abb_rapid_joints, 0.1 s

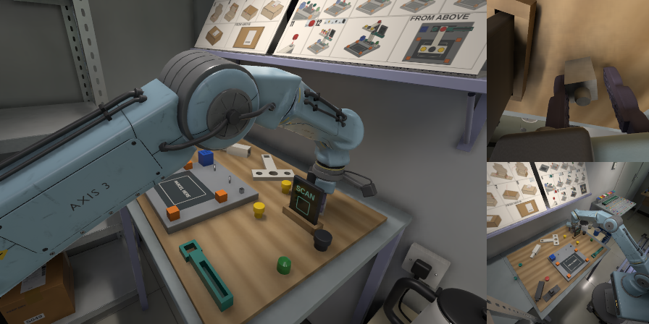R joints 45 57 9 58 -30 78 -140, 564 -443 38, 0 0 -100, 99 -17 0, 35. Torso joints 464. Camera 43 -358 392, 87 19 -44, 24 -97 5
MoveAbsJ [45.1,56.7,8.5,57.7,-29.7,78.1,-139.7], vmax, fine, tool0;
g_MoveTo 35.0;
Set_torso [463.9];

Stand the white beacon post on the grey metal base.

MoveAbsJ [45.1,56.7,8.6,57.7,-29.9,78.2,-140.2], vmax, fine, tool0;
g_MoveTo 0.0;
